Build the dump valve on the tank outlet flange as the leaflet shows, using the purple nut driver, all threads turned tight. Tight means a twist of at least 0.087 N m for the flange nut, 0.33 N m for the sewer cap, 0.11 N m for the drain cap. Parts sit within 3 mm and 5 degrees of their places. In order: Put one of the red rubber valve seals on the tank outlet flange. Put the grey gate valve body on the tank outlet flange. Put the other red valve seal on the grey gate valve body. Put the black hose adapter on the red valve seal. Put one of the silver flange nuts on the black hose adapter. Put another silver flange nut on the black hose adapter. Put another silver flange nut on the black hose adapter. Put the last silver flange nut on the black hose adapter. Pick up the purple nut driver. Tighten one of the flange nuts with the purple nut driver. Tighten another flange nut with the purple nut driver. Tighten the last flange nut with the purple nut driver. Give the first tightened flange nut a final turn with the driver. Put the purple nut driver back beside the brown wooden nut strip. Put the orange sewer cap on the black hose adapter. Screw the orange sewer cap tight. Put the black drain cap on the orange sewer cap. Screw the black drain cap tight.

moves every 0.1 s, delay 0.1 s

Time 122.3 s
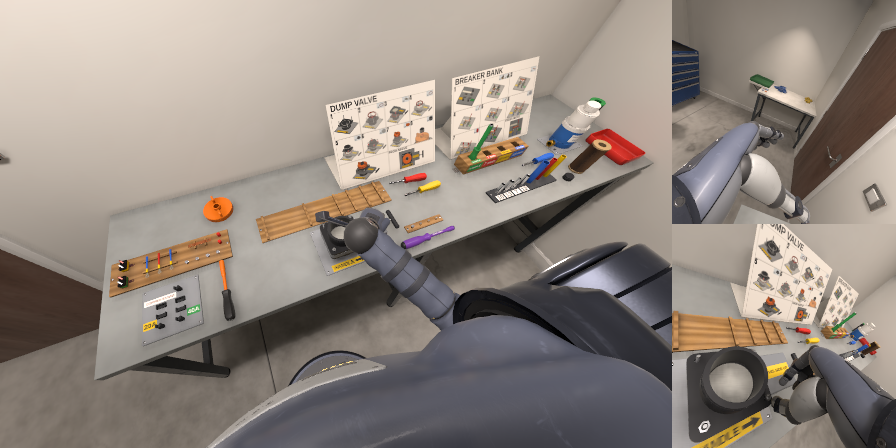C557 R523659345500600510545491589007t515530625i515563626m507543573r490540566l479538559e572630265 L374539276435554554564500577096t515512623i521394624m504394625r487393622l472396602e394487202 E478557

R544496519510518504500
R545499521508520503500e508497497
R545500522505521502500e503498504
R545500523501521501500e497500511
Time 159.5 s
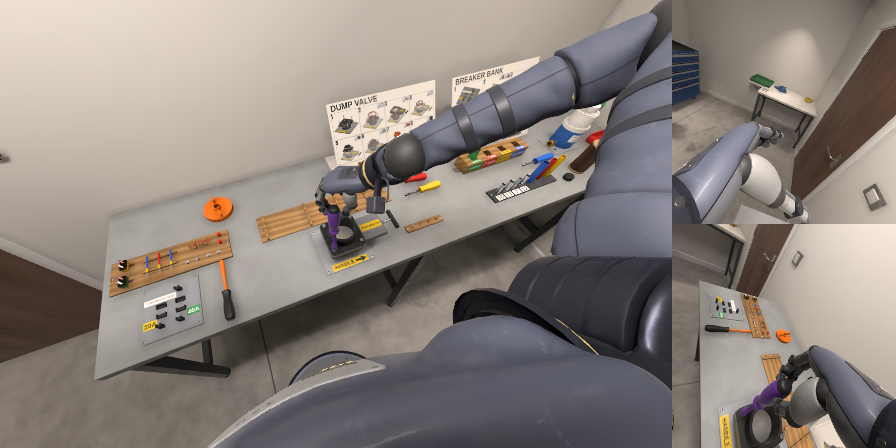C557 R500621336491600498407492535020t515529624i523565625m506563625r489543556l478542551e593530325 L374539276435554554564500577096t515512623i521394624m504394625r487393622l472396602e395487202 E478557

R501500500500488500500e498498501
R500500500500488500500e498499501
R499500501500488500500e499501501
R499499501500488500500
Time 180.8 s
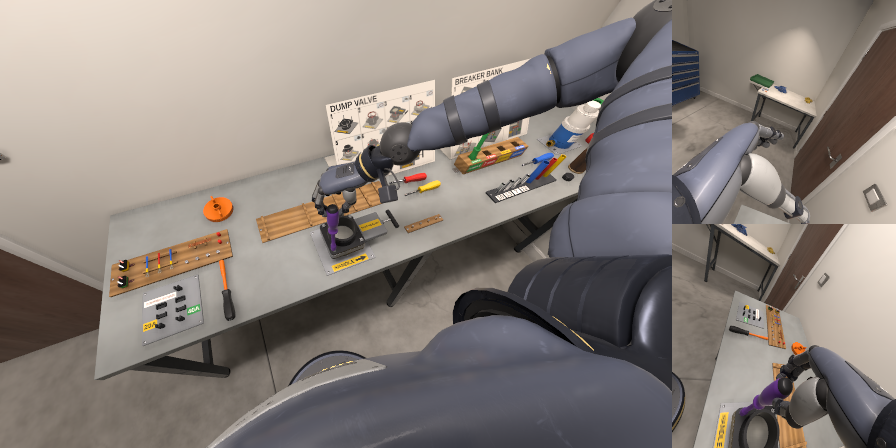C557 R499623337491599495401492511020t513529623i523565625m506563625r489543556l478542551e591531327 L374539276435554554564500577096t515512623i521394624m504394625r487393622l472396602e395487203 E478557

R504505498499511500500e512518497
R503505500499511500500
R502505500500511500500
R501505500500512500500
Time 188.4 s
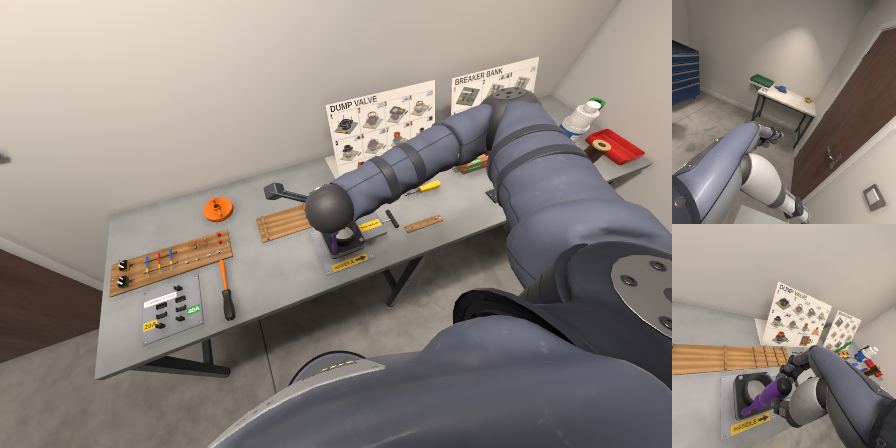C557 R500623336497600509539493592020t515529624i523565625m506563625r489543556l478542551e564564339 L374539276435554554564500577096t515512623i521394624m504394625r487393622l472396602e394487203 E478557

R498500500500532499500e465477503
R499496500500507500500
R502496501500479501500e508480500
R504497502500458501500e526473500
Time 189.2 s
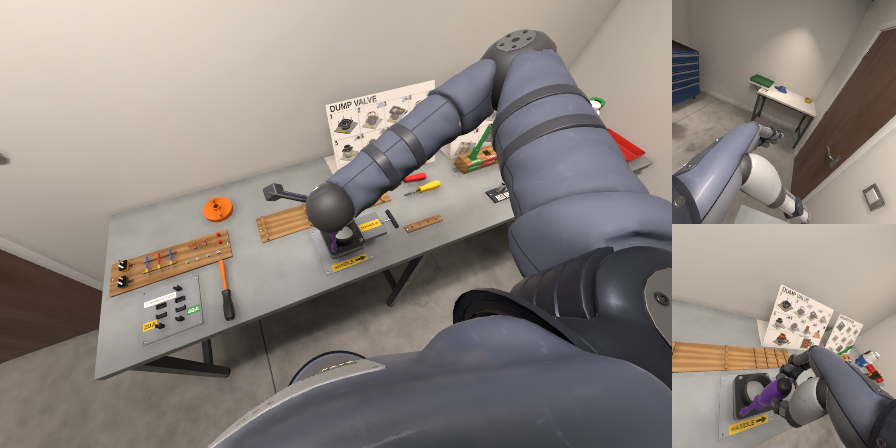C557 R500622336496600509516492598020t515529624i523565625m506563625r489543556l478542551e564545339 L374539276435554554564500577096t515512623i521394624m504394625r487393622l472396602e394487203 E478557

R500499502500445501500e573500472
R501499502500446501500
R501499502500447501500e539482476
R499499501500450501500
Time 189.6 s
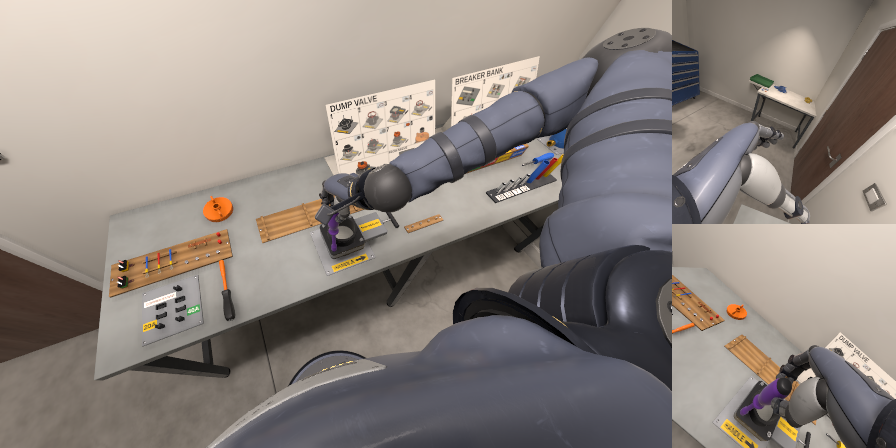C557 R500622336492600502441493580020t515529624i523565625m506563625r489543556l478542551e591542329 L374539276435554554564500577096t515512623i521394624m504394625r487393622l472396602e394487202 E478557

R497498502500463502500
R497498503499478502500
R498499502499486501500e491485501
R500499501500488500500e495495501
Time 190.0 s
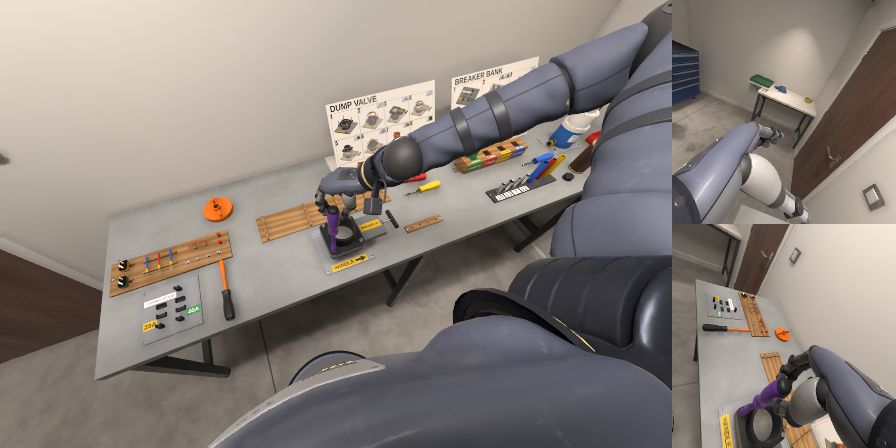C557 R500623336490599497407492537020t515529624i523565625m506563625r489543556l478542551e593531326 L374539276435554554564500577096t515512623i521394624m504394625r487393622l472396602e394487203 E478557

R501499500500489500500e498499501
R501499500500489500500e498499501
R500500500500488500500e499502501
R498500501500488500500e502508501
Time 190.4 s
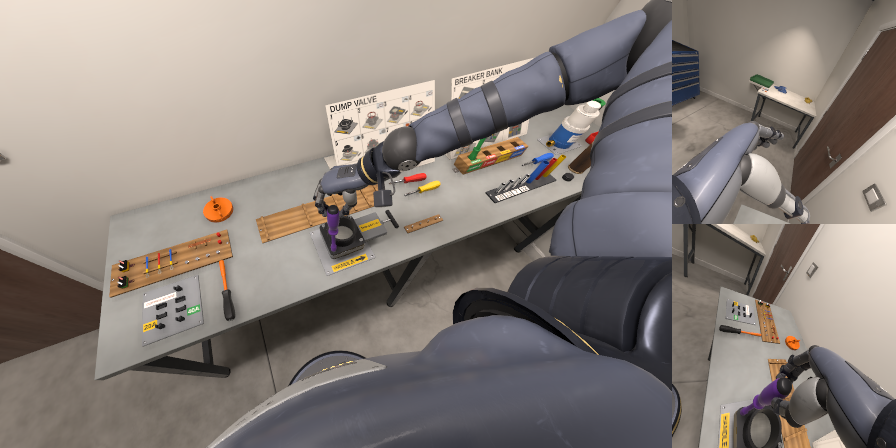C557 R499622337491599495403492521020t515529624i523565625m506563625r489543556l478542551e591529327 L374539276435554554564500577096t515512623i521394624m504394625r487393622l472396602e394487203 E478557

R498500500500488500500
R499500499500482500500
R501500500500475500500
R501499500500471501500
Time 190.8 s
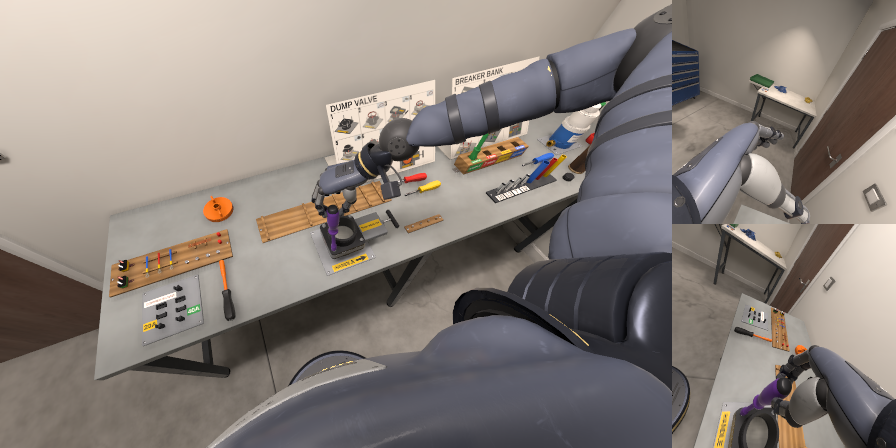C557 R499622337492600494400493505020t515529624i523565625m506563625r489543556l478542551e594537327 L374539276435554554564500577096t515512623i521394624m504394625r487393622l472396602e395487202 E478557

R499499500500468501500
R497500500500459500500e473515516
R496501500500455500500
R497504500500471501500
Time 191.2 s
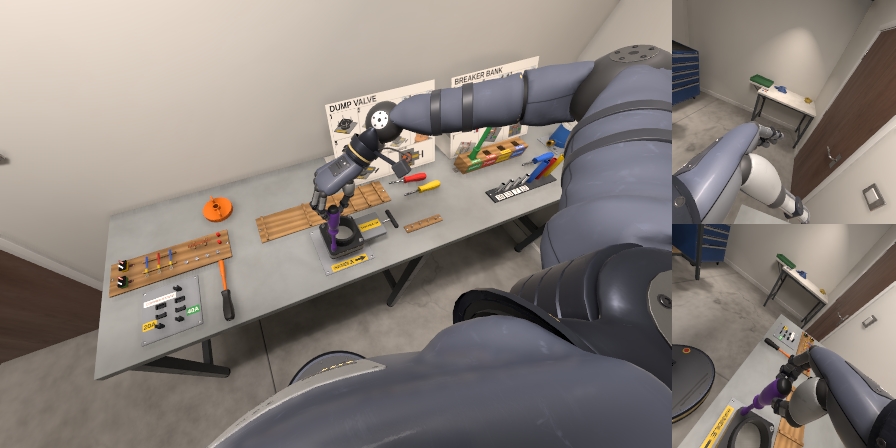C557 R499622337495599491408492461020t515529624i523565625m506563625r489543556l478542551e589547331 L374539276435554554564500577096t515512623i521394624m504394625r487393622l472396602e394487202 E478557

R499508500500489500500
R502506500
R503505499500500499500
hold
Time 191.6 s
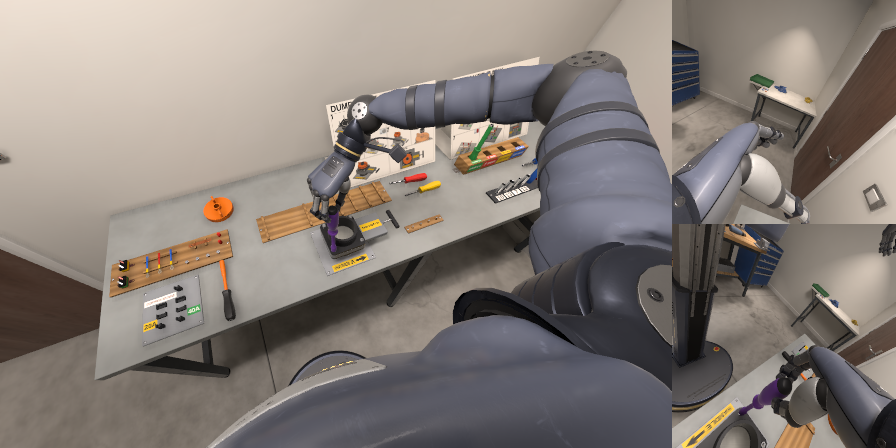C557 R498623337498599490428491432020t515529624i523566625m506563625r489543556l478542551e583550334 L374539276435554554564500577096t515512623i521394624m504394625r487393622l472396602e395487203 E478557

hold
R501505501500523499500e518493491
R503506501500543499500e535488483
R506505499500544500500e531487483
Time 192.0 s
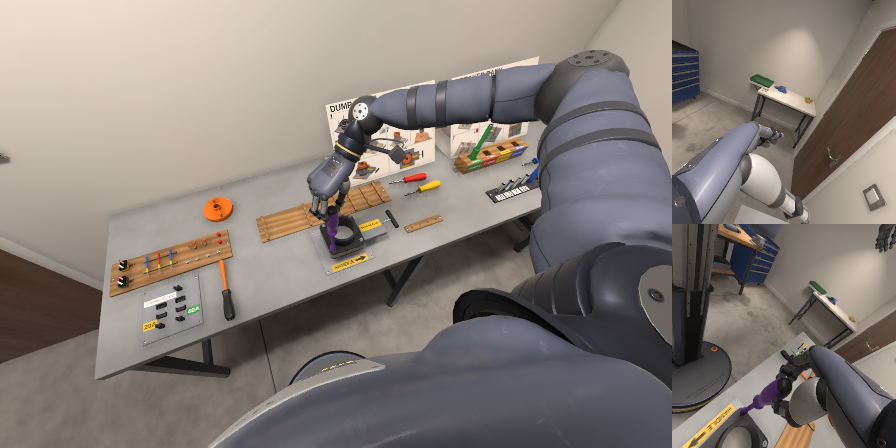C557 R498623337497599490420492441020t515529624i523566625m506563625r489543556l478542551e586549333 L374539276435554554564500577096t515512623i521394624m504394625r487393622l472396602e395487202 E478557

R506505498500537500500
R503506500500533500500
R500506500500528500500
R500506499500520500500e488467501
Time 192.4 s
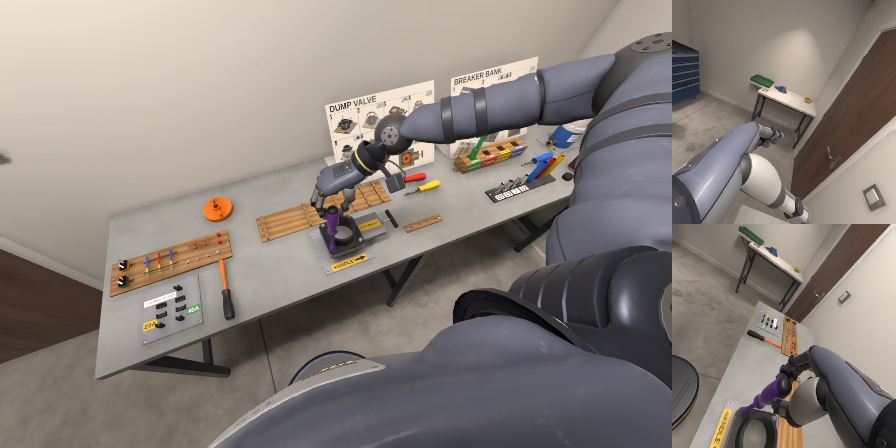C557 R499623337493599493401492488020t515529624i523565625m506563625r489543556l478542551e594541328 L374539276435554554564500577096t515512623i521394624m504394625r487393622l472396602e393487203 E478557

R502506499500514499500e487474502
R503505498499512499500e493489501
R503505498499511500500e506508498
R503506498499511500500e515522496
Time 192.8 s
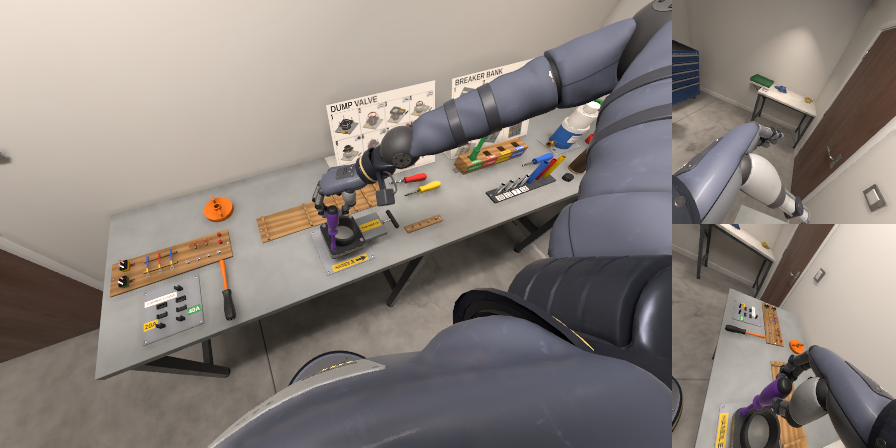C557 R499624337491600496402492516020t514529624i523565625m506563625r489543556l478542551e592531327 L374539276435554554564500577096t515512623i521394624m504394625r487393622l472396602e395487203 E478557

R503505500499512500500
R503505500499512500500
R502506500500512500500
R501506499500514500500
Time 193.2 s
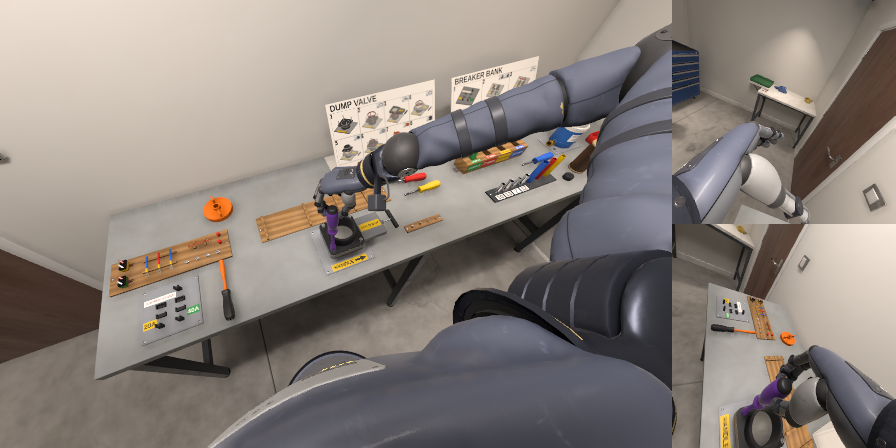C557 R499623337490599497406492533020t514529624i523565625m506563625r489543556l478542551e597540325 L374538276435554554564500577096t515512623i521394624m504394625r487393622l472396602e394487203 E478557

R502506498499525499500
R502506498499536499500
R502506498500544500500e485526511
R501506498500550501500e466522521
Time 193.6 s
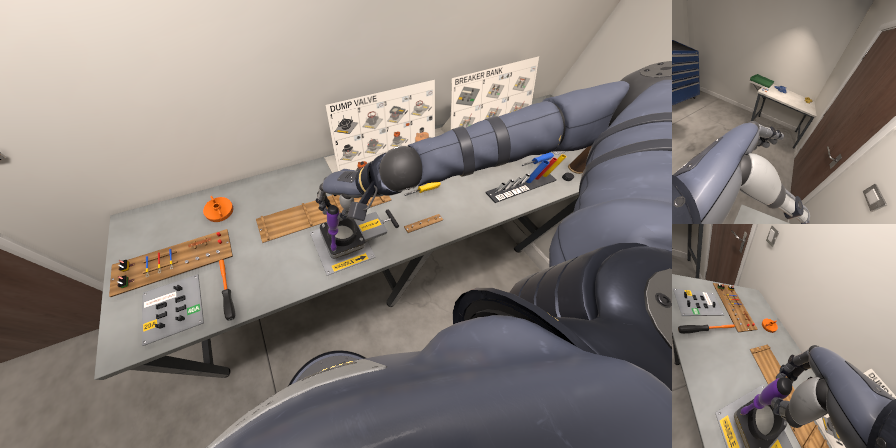C557 R500623337491600500423493563020t514529624i523565625m506563625r489543556l478542551e600550325 L374539276435554554564500577096t515512623i521394624m504394625r487393622l472396602e394487203 E478557

R499506497500554501500
R498506497499555500500
R498505496499555499500e434528522
R498506496499555499500e432521516
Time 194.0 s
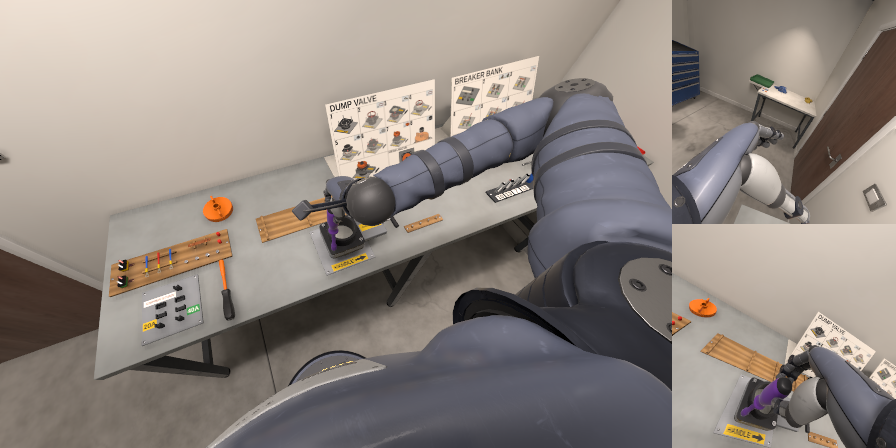C557 R500623337491599507478492597020t514529624i523565625m506563625r489543556l478542551e582559334 L374538276435554554564500577096t515512623i521394624m504394625r487393622l472396602e394487203 E478557

R498506497500555499500e434503513
R498506498500554499500e438482510
R498503499500544499500e454475506
R499498499500523499500e475480502
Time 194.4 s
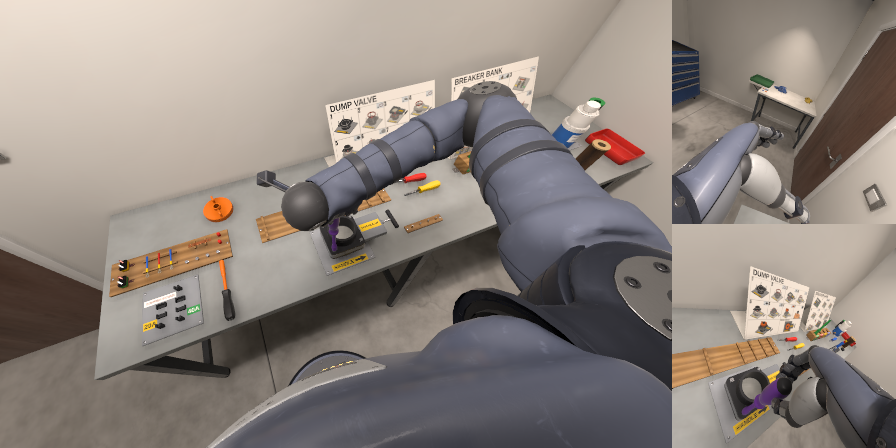C557 R499624336499599510562492578020t514529624i523565625m506563625r489543556l478542551e555561340 L374539276435554554564500577096t515512623i521394624m504394625r487393622l472396602e394487203 E478557

R501496501500496500500e497481501
R502496502500469501500e515476501
R504497501500453500500e530476499
R504498500500447500500e544477496
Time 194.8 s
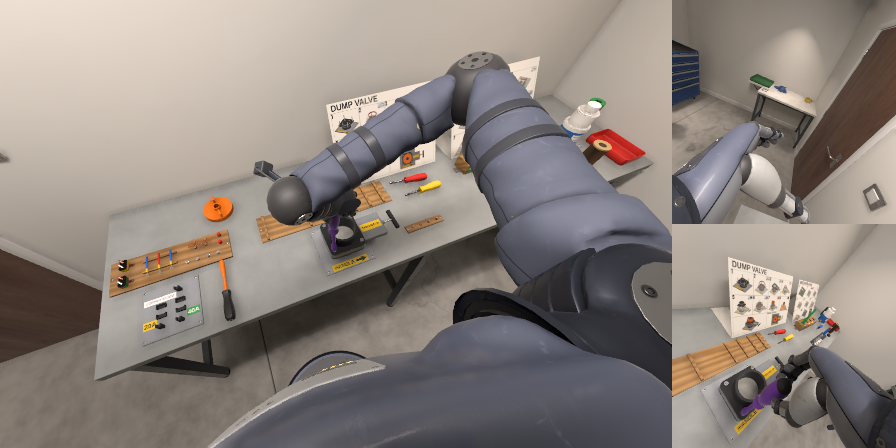C557 R500623335501599510569492572020t514529624i523565625m506563625r489543556l478542551e553551340 L374539276435554554564500577096t515512623i521394624m504394625r487393622l472396602e395487202 E478557

R502499500500446500500e553477492
R500499501499445501500
R500500502499445501500e576497476
R501499503500446501500
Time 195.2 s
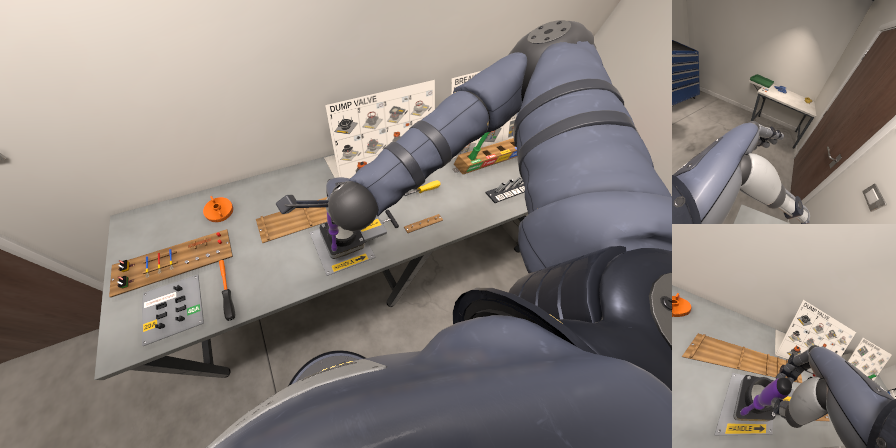C557 R500622336494600508498492600020t514529624i523565625m506563625r489543556l478542551e573543337 L374539276435554554564500577096t515512623i521394624m504394625r487393622l472396602e394487203 E478557

R501499502500447501500
R500499501500448501500e529478480
R498499501500454502500
R497497502500469502500
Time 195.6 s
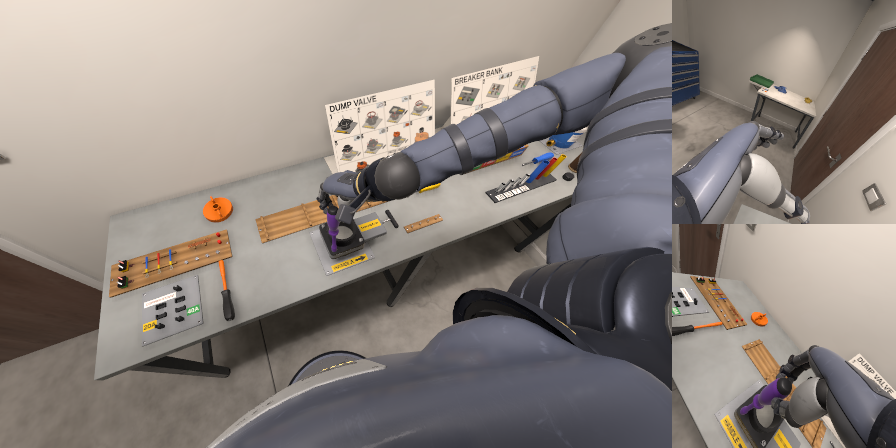C557 R500623336492600500422494562020t515529624i523565625m506563625r489543556l478542551e594539327 L374539276435554554564500577096t515512623i521394624m504394625r487393622l472396602e394487202 E478557

R498498502499482501500e489478501
R499499501499487500500e493489501
R500500501500488501500e497497501
R502500501500489501500e499499500
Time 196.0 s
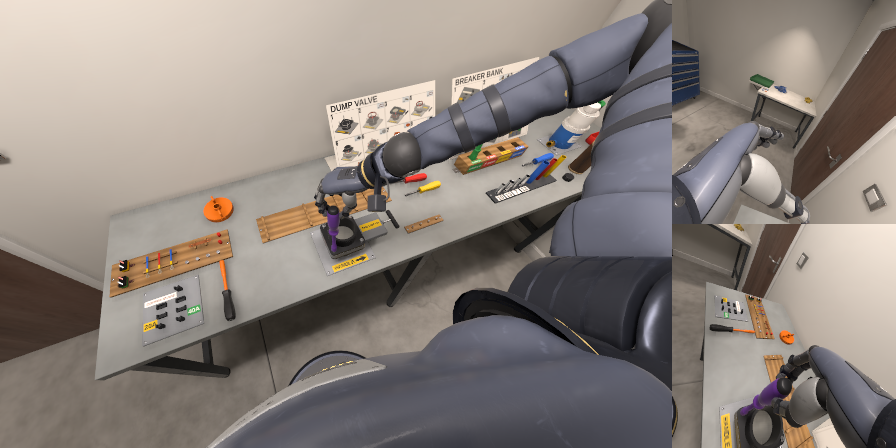C557 R500623336491600496405493531020t514529624i523565625m506563625r489543556l478542551e592530326 L374539276435554554564500577096t515512623i521394624m504394625r487393622l472396602e395487202 E478557

R501499501500489500500e497499501
R499499501500488500500
R497499500500488500500e504512501
R498500499500486500500
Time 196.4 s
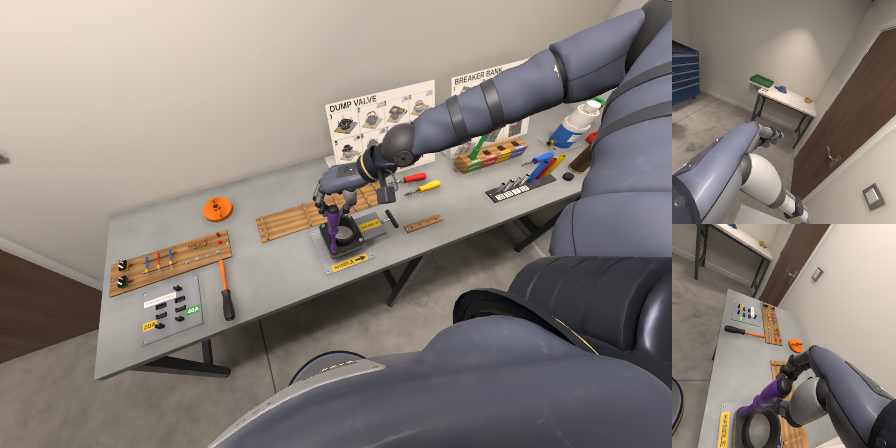C557 R499622337491599495402492517020t514529624i523565625m506563625r489543556l478542551e591530327 L374539276435554554564500577096t515512623i521394624m504394625r487393622l472396602e394487202 E478557

R500500500500479500500
R501500500500472500500
R500500500500468501500
R498500500500461501500
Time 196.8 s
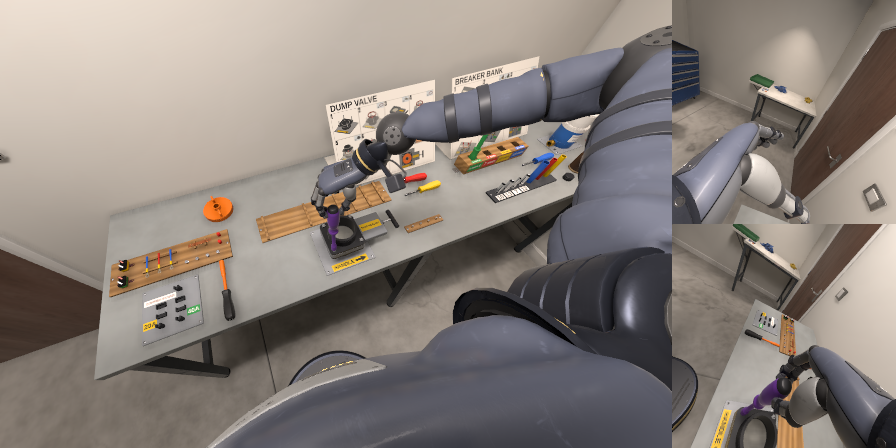C557 R499622337493600493401493492020t514529624i523565625m506563625r489543556l478542551e595542327 L374539276435554554564500577096t515512623i521394624m504394625r487393622l472396602e395487202 E478557

R497500500500453500500e465514519
R496503500500463500500
R497507500500483500500
R501508499
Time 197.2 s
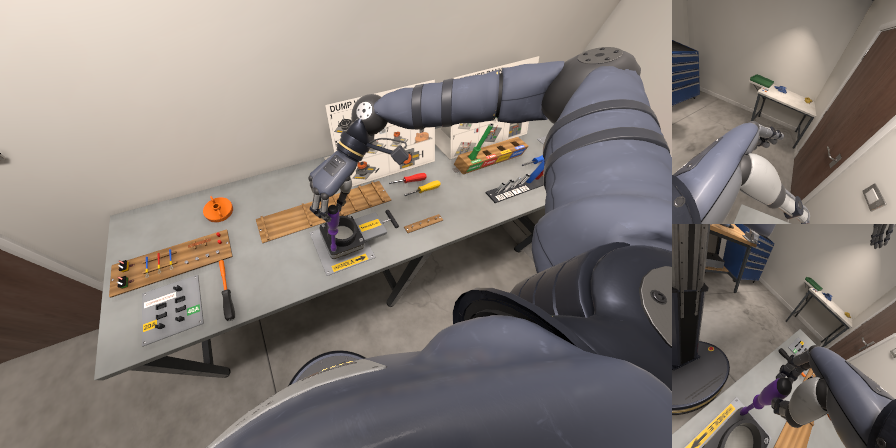C557 R499623337498599490425492435020t514529624i523565625m506563625r489543556l478542551e584549333 L374539276435554554564500577096t515512623i521394624m504394625r487393622l472396602e395487202 E478557

hold
hold
hold
R501506501500522499500
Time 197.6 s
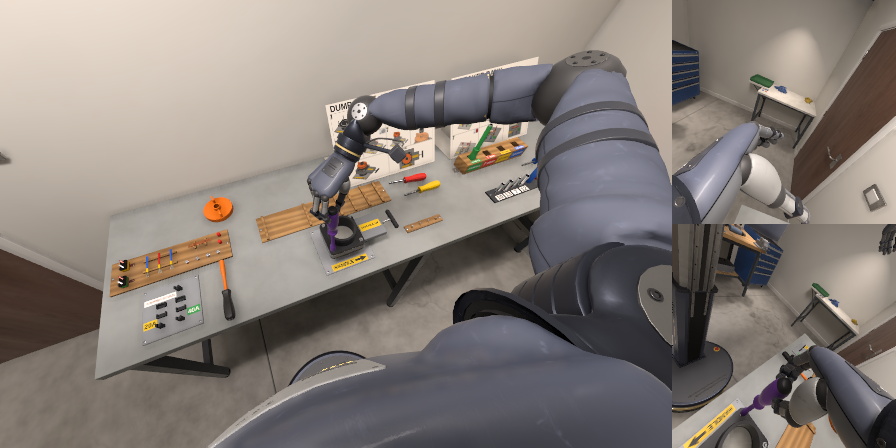C557 R498624337498599490427491432020t515529624i523566625m506563625r489543556l478542551e582550335 L374539276435554554564500577096t515512623i521394624m504394625r487393622l472396602e394487203 E478557

R502506501500542499500e535492483
R505505500500544500500e531486483
R506506499500536500500
R504506499500532500500
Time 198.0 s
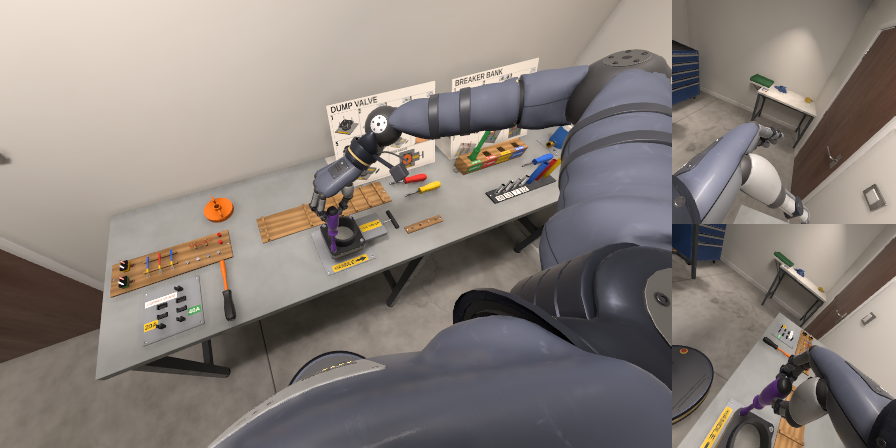C557 R499624337494599492405492470020t514529624i523565625m506563625r489543556l478542551e593547329 L374540276435554554564500577096t515512623i521394624m504394625r487393622l472396602e395487203 E478557

R501506500500528500500
R500506500500521500500t505526491
R501506499499515499500
R503506497499512499500e490483502
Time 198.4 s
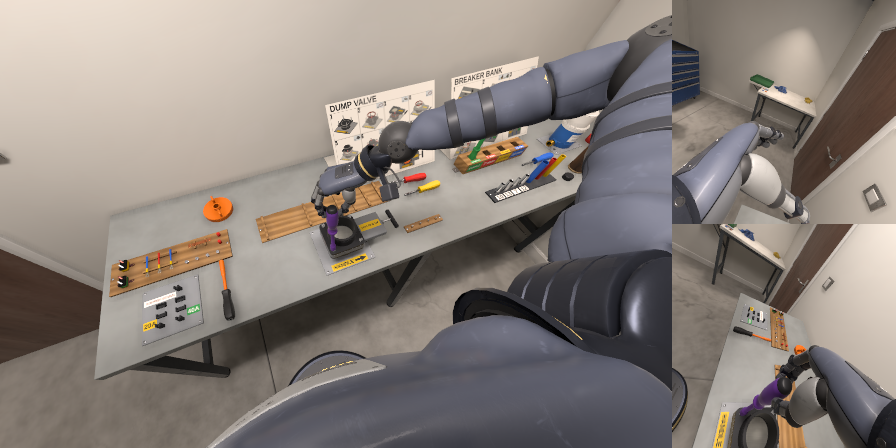C557 R499624338491599495401491506020t514529624i523566625m506563625r489543556l478542551e593536327 L374539276435554554564500577096t515512623i521394624m504394625r487393622l472396602e394487203 E478557

R503506497499512500500e502502499
R503506498499512500500e514522496
R503506500499513500500e520531494
R503506501500513500500e517530494
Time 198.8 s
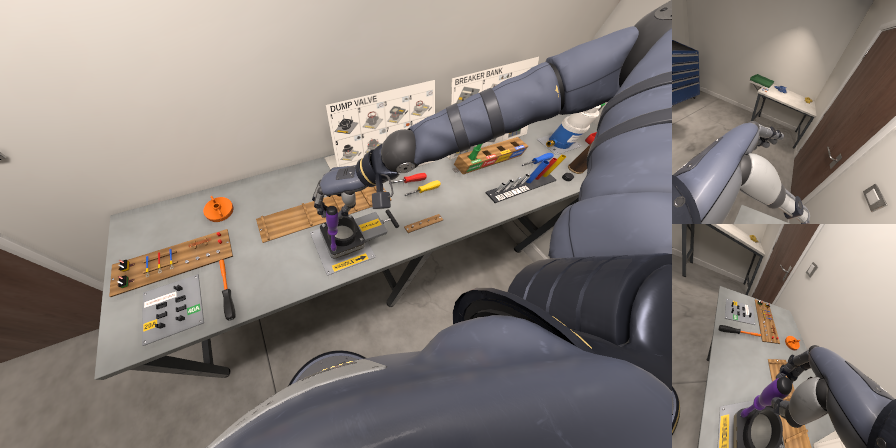C557 R499623337490599496404492526020t515529624i523566625m506563625r489543556l478542551e594535327 L374539276435554554564500577096t515512623i521394624m504394625r487393622l472396602e395487203 E478557

R502506500500514500500e512526495
R502506498499523499500e510528496
R502506497499535499500e502530500 Le500500500
R502506498500537500500e492526505
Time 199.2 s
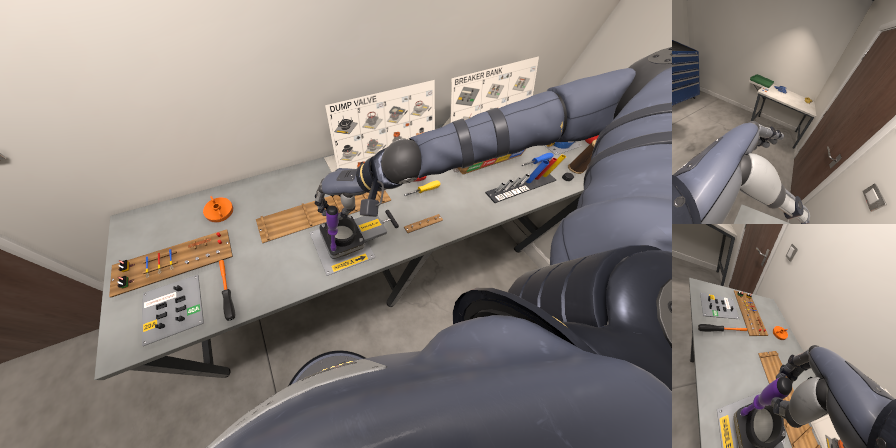C557 R499624337490600498413492548020t515529624i523565625m506563625r489543556l478542551e600546324 L374539276435554554564500577096t515512623i521394624m504394625r487393622l472396602e394487203 E478557

R501505499500530501500
R500505499500522501500
R500505499500519500500
R500505498499518500500
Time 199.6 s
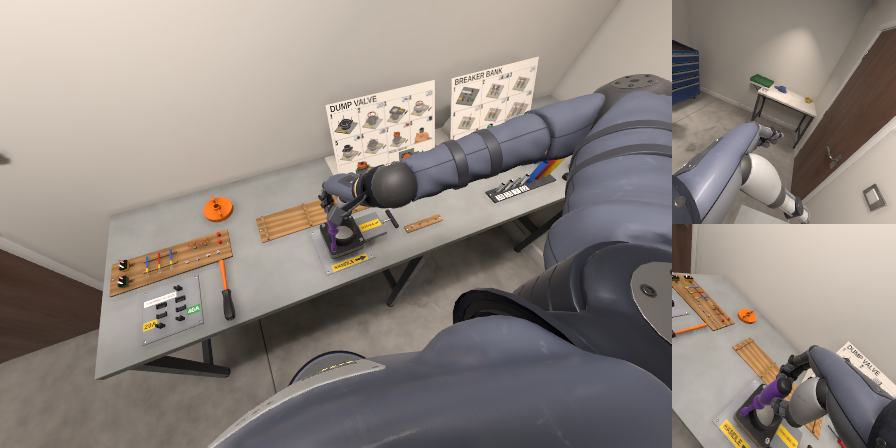C557 R500624337490599503439492579020t515529624i523566625m506563625r489543556l478542551e596554327 L374539276435554554564500577096t515512623i521394624m504394625r487393622l472396602e394487203 E478557

R500505498499518500500
R500505497499523500500e473510513
R499506497499537500500e453514520
R498506497499548499500e437516523
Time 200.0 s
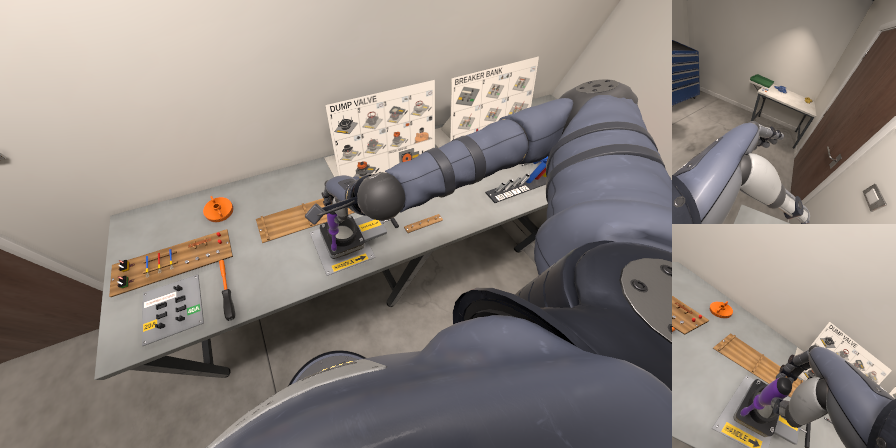C557 R500624337491599506468492594020t515529624i523566625m506563625r489543556l478542551e589557331 L374539276435554554564500577096t515512623i521394624m504394625r487393622l472396602e394487203 E478557

R497506497500553499500e432521518
R497506497500545499500e444514511
R498505497500525499500e468503506
hold
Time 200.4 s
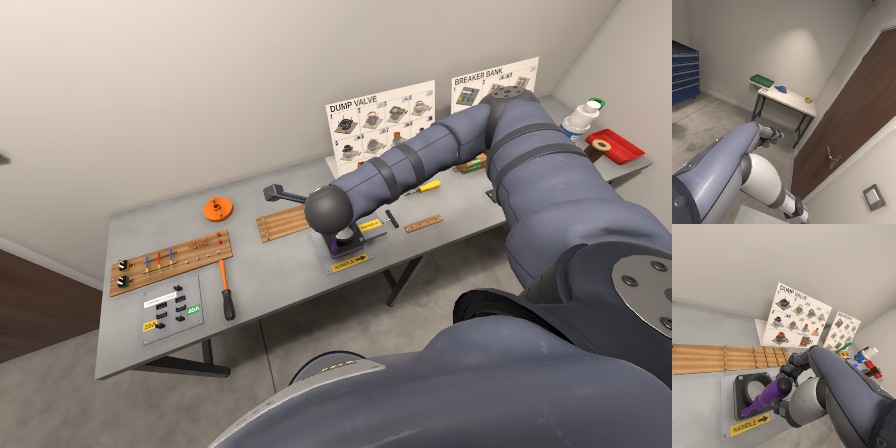C557 R500624336497599510535492593020t515529624i523565625m506563625r489543556l478542551e565563339 L374539276435554554564500577096t515512623i521394624m504394625r487393622l472396602e395487203 E478557

hold
hold
R501503501499496501500e502492500
R499501501499492500500e504482502
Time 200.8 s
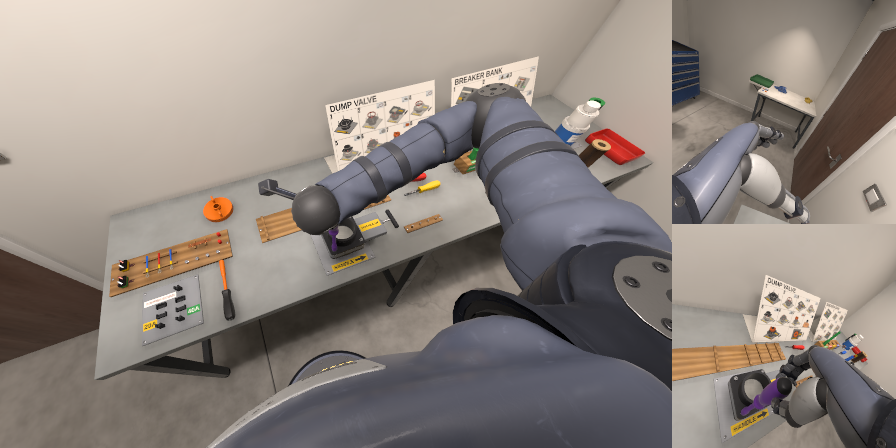C557 R500624336498599510542491591020t515529624i523566625m506563625r489543556l478542551e561563339 L374539276435554554564500577096t515512623i521394624m504394625r487393622l472396602e394487203 E478557

R499498500500490500500
R500495500500490501500
R501489500500493501500
R501483500500494501500
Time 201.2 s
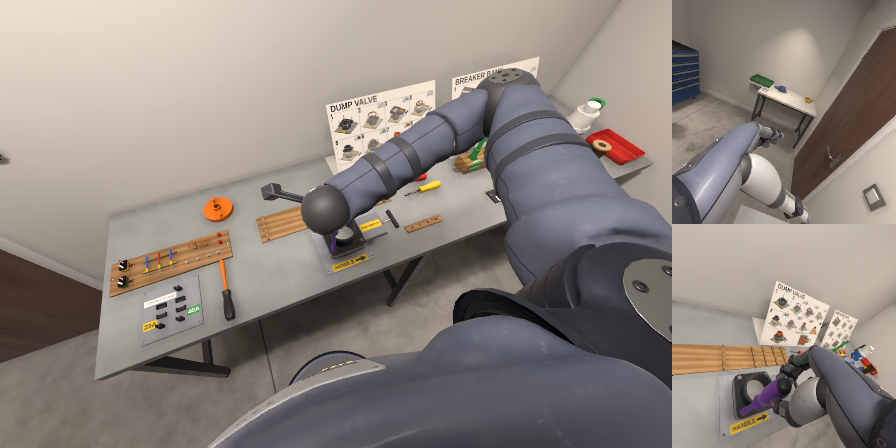C557 R500623335497600509530492595020t515529624i523566625m506563625r489543556l478542551e565557339 L374539276435554554564500577096t515512623i521394624m504394625r487393622l472396602e395487202 E478557

R501477502500478500500e527476495
R502475506500459500500e557474484
R508481517500452500500
R514491527500453501500
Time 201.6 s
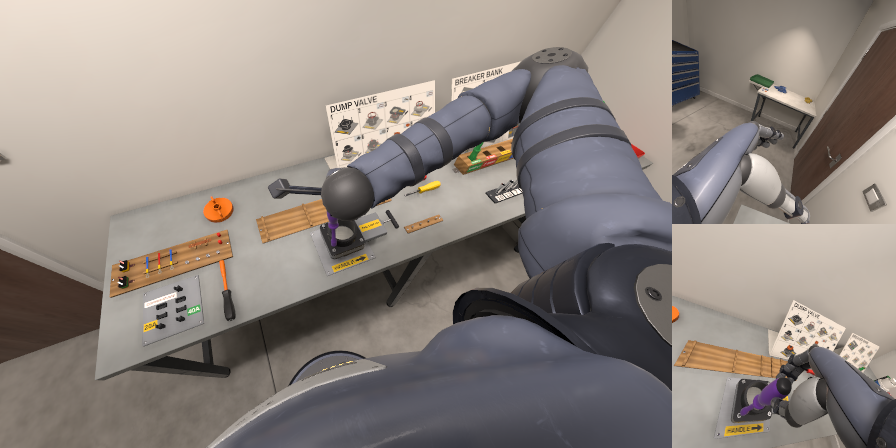C557 R500615337494600507498493600020t515529624i523566625m506563625r489543556l478542551e578549336 L374539276435554554564500577096t515512623i521394624m504394625r487393622l472396602e395487203 E478557

R515496531500458501500
R513498528500464501500
R509499525500468501500e525494479
R507499524500471501500e514491487
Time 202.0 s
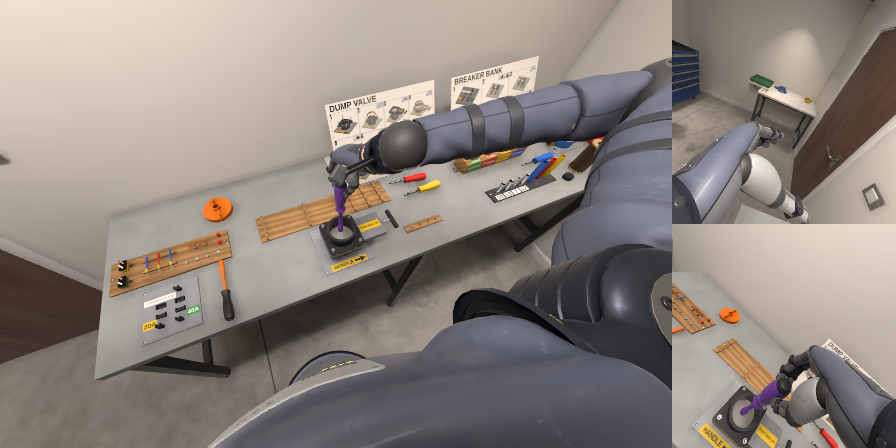C557 R505612348492600502440494580020t515529624i523566625m506563625r489543556l478542551e602546322 L374539276435554554564500577096t515512623i521394624m504394625r487393622l472396602e393487202 E478557

R506499522500474502500e505491494
R507499520500477502500
R509499519501478501500
R508499518501478500500e498509503
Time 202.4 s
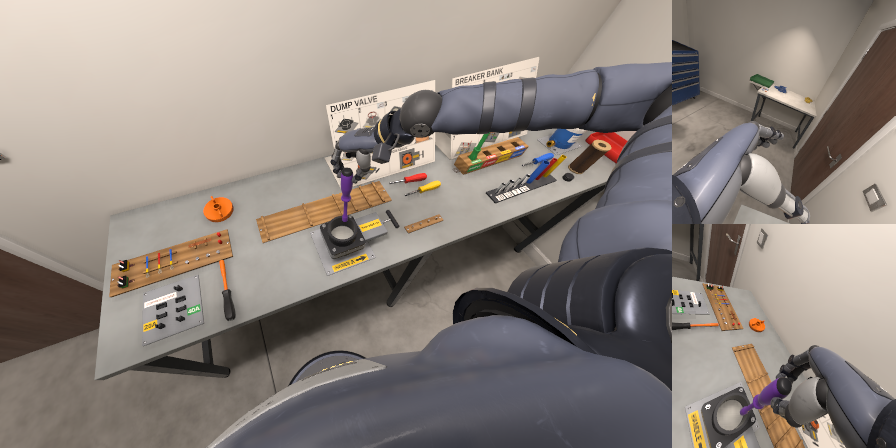C557 R509612357490599498415493552020t515529624i523566625m506563625r489543556l478542551e606543318 L374539276435554554564500577096t515512623i521394624m504394625r487393622l472396602e395487203 E478557

R506503516500475500500e494520507
R504508513500469500500e489528511 Le500500500
R502510511500465500500e482530514
R501512508500461501500e474529518
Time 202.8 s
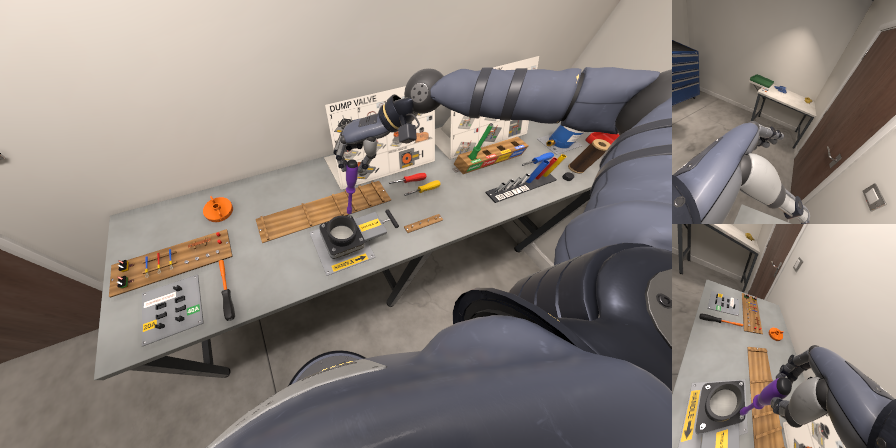C557 R511613364492600495402493517020t515529624i523566625m506563625r489543556l478542551e603550321 L374539276435554554564500577096t515512623i521394624m504394625r487393622l472396602e394487202 E478557

R499513503500454501500e463522523
R498511500500461501500e464513521
R498505500500479500500
hold
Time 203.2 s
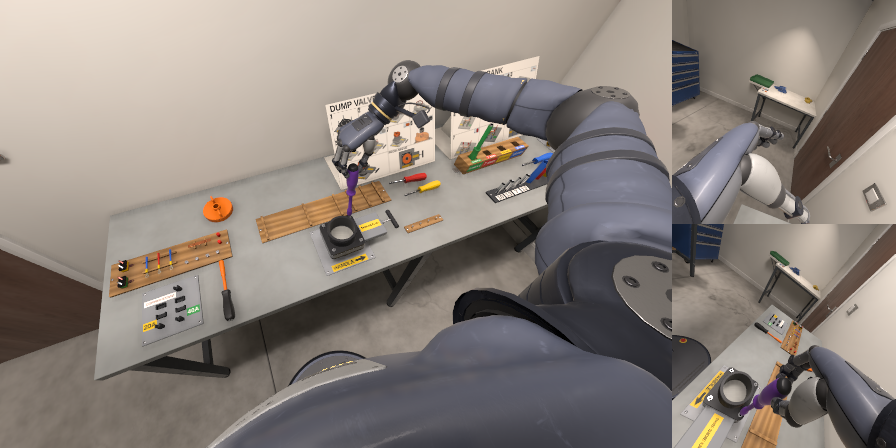C557 R511618365494599490409491459020t515529624i523566625m506563625r489543556l478542551e590559329 L374539276435554554564500577096t515512623i521394624m504394625r487393622l472396602e394487202 E478557

hold
hold
hold
R500500500
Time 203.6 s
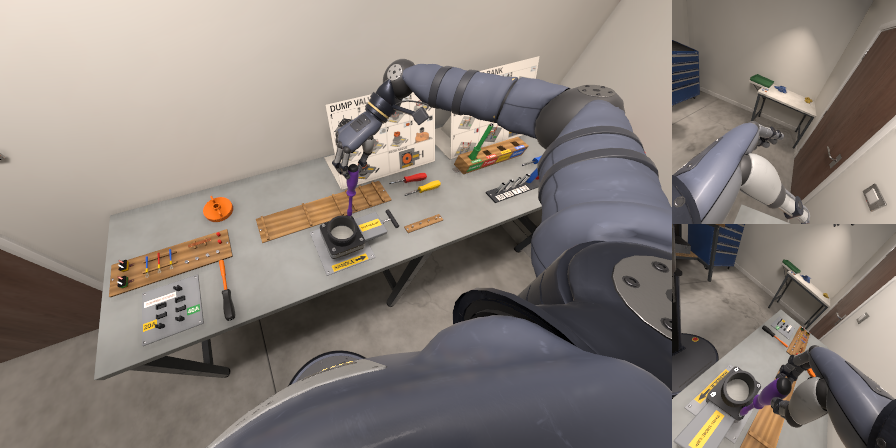C557 R512618366496599490411492454020t515529624i523566625m506563625r489543556l478542551e588559331 L374539276435554554564500577096t515512623i521394624m504394625r487393622l472396602e394487203 E478557

R500501499501500500500
R501504498502500500500
R502506497
R502506498
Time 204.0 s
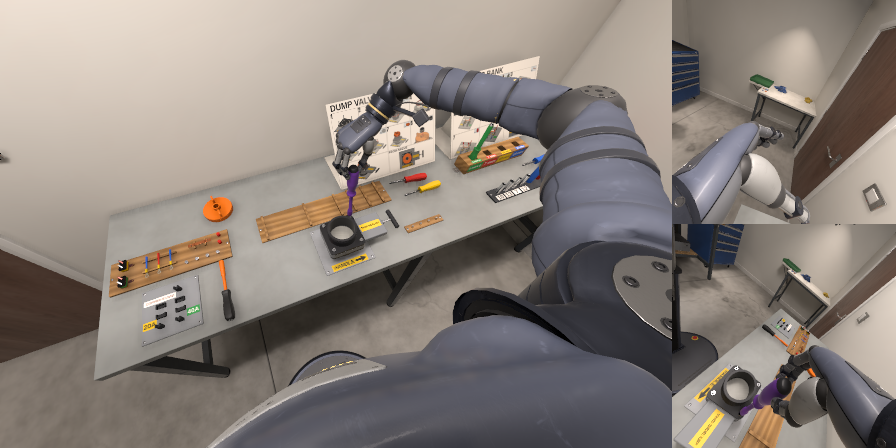C557 R512619365496600491411492454020t515529624i523566625m506563625r489543556l478542551e590559330 L374539276435554554564500577096t515512623i521394624m504394625r487393622l472396602e395487202 E478557

R501505500
R500505501
R499506500
R499506499
